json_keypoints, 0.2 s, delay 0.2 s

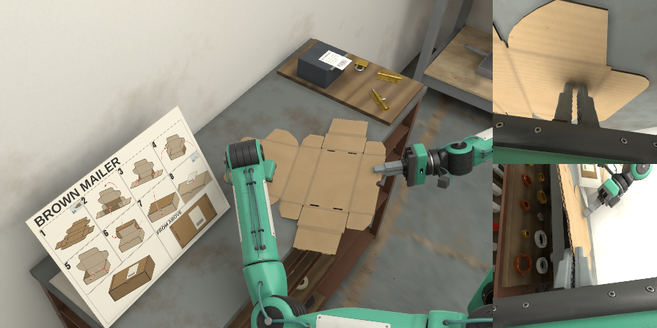R 496 -129 854, 71 68 -17, 17 7 98, 2. L 736 81 838, 20 -47 -86, 92 39 0, 8. Base. Camera 157 809 1891, 44 -52 -74, -76 -65 0
{"right": {"points": [410.2, -210.3, 874.9, 493.9, -129.7, 842.9, 497.7, -128.1, 865.0]}, "left": {"points": [712.7, 137.2, 941.5, 748.8, 86.1, 838.2, 723.5, 75.5, 838.3]}, "base": [0.0, 0.0, 0.000]}

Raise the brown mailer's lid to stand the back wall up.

{"right": {"points": [434.9, -202.3, 942.9, 507.0, -126.2, 883.6, 515.2, -122.7, 901.5]}, "left": {"points": [713.7, 138.1, 936.1, 749.8, 87.6, 832.4, 723.3, 76.6, 832.6]}, "base": [-0.1, 0.0, 0.000]}
